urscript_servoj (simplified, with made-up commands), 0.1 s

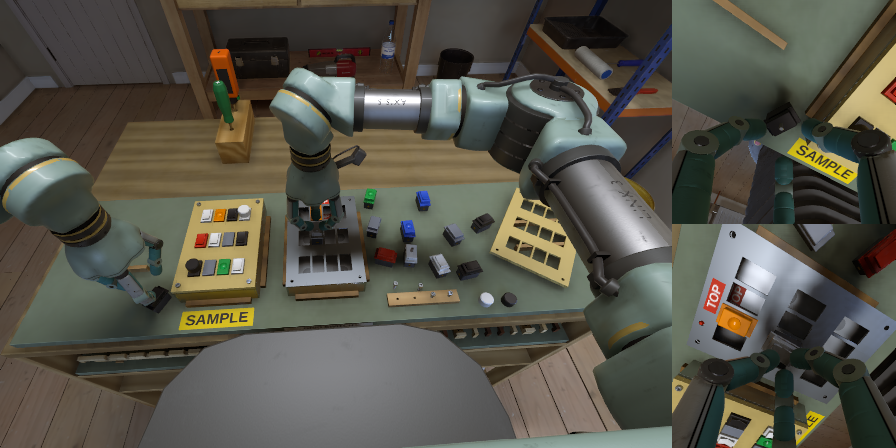R joints 86 12 -90 94 -129 108 49, 475 9 109, 0 0 -100, -100 2 0, 12, tips 0 -13 147, 13 7 147, -12 7 147. L joints 91 65 -101 129 -127 98 7, 374 303 94, 0 0 -100, 89 -46 1, 38, tips 0 27 147, 23 -13 146, -23 -14 147. Torso joints 330. Base. Head -4 52. Camera 101 -3 582, 61 -4 -79, -7 -100 0
right: servoj([1.5017, 0.2125, -1.5753, 1.6481, -2.2515, 1.8863, 0.8546])
right: rq_move(234)
right: set_thumb([0.000, -0.013, 0.147])
right: set_index([0.013, 0.007, 0.147])
right: set_middle([-0.012, 0.007, 0.147])
left: servoj([1.5813, 1.1364, -1.7588, 2.2445, -2.2083, 1.7092, 0.1165])
left: rq_move(187)
left: set_thumb([0.000, 0.027, 0.147])
left: set_index([0.023, -0.013, 0.146])
left: set_middle([-0.023, -0.014, 0.147])
set_torso([0.330])
set_base([0.000, 0.000, 0.0000])
set_head([-0.0671, 0.9094])

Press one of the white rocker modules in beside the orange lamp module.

right: servoj([1.4935, 0.2122, -1.5784, 1.6494, -2.2571, 1.8812, 0.8590])
right: rq_move(251)
right: set_thumb([0.000, -0.008, 0.147])
right: set_index([0.008, 0.004, 0.147])
right: set_middle([-0.007, 0.004, 0.147])
left: rq_move(186)
left: set_index([0.024, -0.014, 0.146])
left: set_middle([-0.023, -0.014, 0.146])
set_base([0.000, 0.000, -0.0002])
